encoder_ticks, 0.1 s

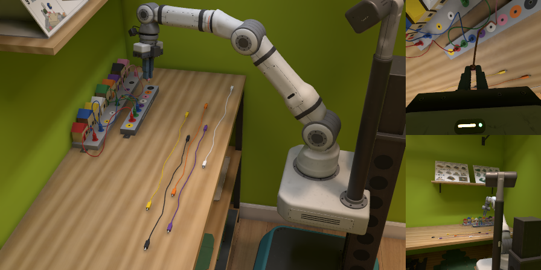R joints 9 38 54 14 90 13, 702 -46 175, 1 24 -97, -37 -90 -22, 10. Torso joints 356. Base. Camera 44 1519 1080, 23 -79 -57, -96 -27 -1
2148,2482,2661,2202,3069,2195,10,356,0,0,2048

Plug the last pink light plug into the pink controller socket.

2176,2473,2674,2165,2891,2021,0,356,0,0,2048
